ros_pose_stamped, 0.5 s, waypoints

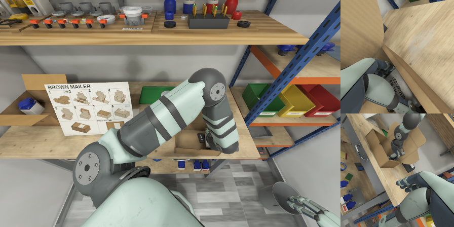R 358 -271 1059, 12 19 -97, 44 87 23, 81, tips 12 -9 104, 17 85 106, 3 88 105, -11 89 102. L 485 75 932, 5 -8 -100, -83 -56 1, 81, tips 13 7 104, 18 -88 104, 3 -87 106, -11 -86 102. Base. Head 41 52. Camera 112 47 1550, 46 41 -78, 66 -75 0
right_pose: {position: {x: 0.3576, y: -0.2706, z: 1.0586}, orientation: {x: 0.231, y: 0.966, z: 0.108, w: 0.035}}
right_gripper: {position: 0.0806}
right_thumb: {thumb_x: 0.0122, thumb_y: -0.0092, thumb_z: 0.1037}
right_index: {index_x: 0.0173, index_y: 0.0848, index_z: 0.1056}
right_middle: {middle_x: 0.0032, middle_y: 0.0882, middle_z: 0.1053}
right_ring: {ring_x: -0.0106, ring_y: 0.0888, ring_z: 0.1024}
left_pose: {position: {x: 0.4848, y: 0.0750, z: 0.9323}, orientation: {x: 0.882, y: -0.470, z: 0.040, w: 0.024}}
left_gripper: {position: 0.0806}
left_thumb: {thumb_x: 0.0129, thumb_y: 0.0071, thumb_z: 0.1043}
left_index: {index_x: 0.0178, index_y: -0.0881, index_z: 0.1045}
left_middle: {middle_x: 0.0031, middle_y: -0.0869, middle_z: 0.1055}
left_ring: {ring_x: -0.0109, ring_y: -0.0862, ring_z: 0.1022}
base: {forward: 0.0000, left: 0.0000, turn_left: 0.000}
head: {pan: 0.719, tilt: 0.901}

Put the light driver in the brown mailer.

right_pose: {position: {x: 0.3570, y: -0.2708, z: 1.0584}, orientation: {x: 0.231, y: 0.966, z: 0.109, w: 0.035}}
right_gripper: {position: 0.0804}
right_thumb: {thumb_x: 0.0124, thumb_y: -0.0085, thumb_z: 0.1037}
right_index: {index_x: 0.0174, index_y: 0.0883, index_z: 0.1042}
right_ring: {ring_x: -0.0107, ring_y: 0.0891, ring_z: 0.1025}
left_pose: {position: {x: 0.4839, y: 0.0744, z: 0.9159}, orientation: {x: 0.882, y: -0.470, z: 0.039, w: 0.024}}
left_gripper: {position: 0.0674}
left_thumb: {thumb_x: 0.0122, thumb_y: -0.0146, thumb_z: 0.1073}
left_index: {index_x: 0.0164, index_y: -0.0757, index_z: 0.1076}
left_middle: {middle_x: 0.0038, middle_y: -0.0829, middle_z: 0.1055}
left_ring: {ring_x: -0.0099, ring_y: -0.0806, ring_z: 0.1030}
base: {forward: 0.0000, left: -0.0001, turn_left: 0.000}
